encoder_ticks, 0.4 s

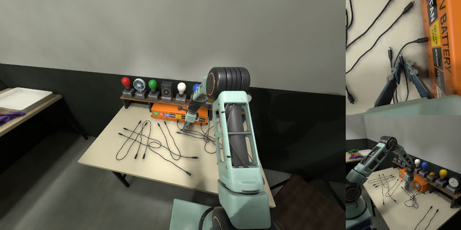R joints -12 50 1 88 14 42 -93, 571 167 843, -2 17 -98, 100 8 0, 18. Torso joints 371. Base. Camera 1 150 1512, 72 14 -68, 19 -98 0
1914,2613,2056,3047,2208,2530,990,18,371,0,0,2048

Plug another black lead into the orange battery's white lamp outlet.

1901,2619,2056,3041,2207,2528,1004,18,371,0,0,2048
